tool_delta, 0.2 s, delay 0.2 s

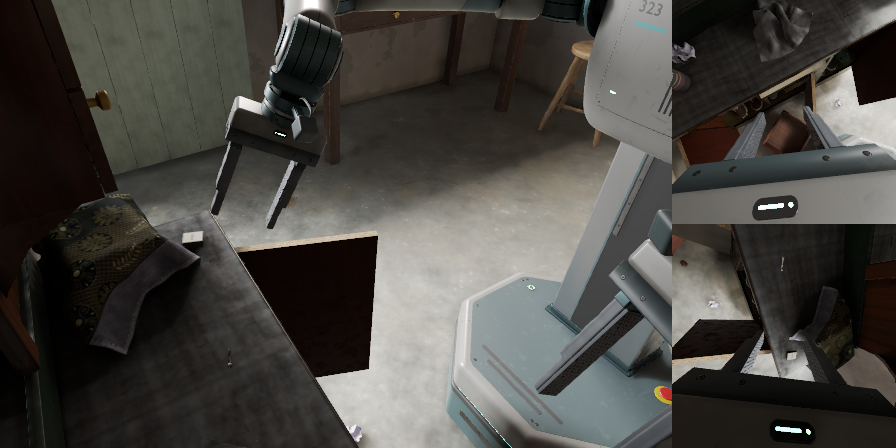R -140 433 573, -41 91 -7, -90 -42 -13, 74. L 215 404 219, -41 91 -8, -18 0 98, 70. Camera 1268, 0 62 78, 100 0 0

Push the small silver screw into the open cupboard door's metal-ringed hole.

R568499539483507577488 L501499500
